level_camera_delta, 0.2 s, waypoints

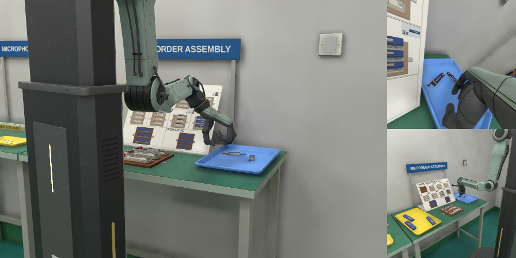R 102 344 1418, 1 100 0, 99 -1 12, 14, tips 22 33 128, 23 80 130, 8 52 89, -13 48 80. Base. Camera 399, 0 19 98, 100 -1 0

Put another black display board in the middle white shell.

R608508509499530496501t500501500i500500500m500500500r500500500 B500500500
